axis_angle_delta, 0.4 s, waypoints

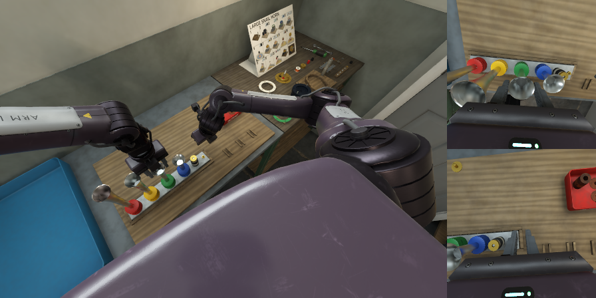R 496 -187 142, 37 5 -93, 14 -99 0, 16. L 441 27 189, 0 0 -100, 15 -99 0, 51. Camera 113 -39 752, 41 -27 -87, -55 -83 0

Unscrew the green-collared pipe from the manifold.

right position: 0.0 0.0 0.0
left position: 0.0 0.0 0.0; rotation: 0.00 0.00 1.00 16.7; gripper: 4.1
